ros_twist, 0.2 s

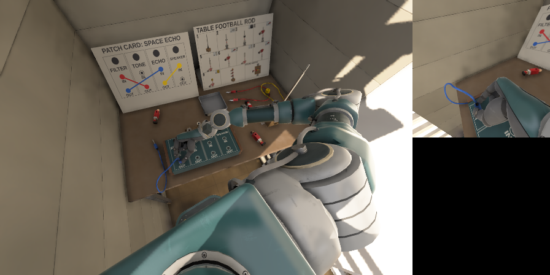R 328 -45 833, -45 59 -67, 80 60 0, 5, tips 17 33 124, 16 60 126, 6 45 63, -10 43 56, -22 42 51. Head -30 63. Camera 107 -36 1397, 39 -22 -89, -50 -87 0

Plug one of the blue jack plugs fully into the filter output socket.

twist: {linear: {x: -0.002, y: 0.001, z: 0.031}, angular: {x: 0.02, y: -0.02, z: 0.00}}
gripper: {position: 0.009}
thumb: {thumb_x: -0.006, thumb_y: -0.017, thumb_z: 0.002}
index: {index_x: -0.005, index_y: 0.018, index_z: 0.001}
middle: {middle_x: 0.000, middle_y: -0.008, middle_z: 0.018}
ring: {ring_x: 0.001, ring_y: 0.000, ring_z: 0.017}
little: {little_x: 0.000, little_y: -0.003, little_z: 0.009}
head: {pan: 0.00, tilt: 0.00}
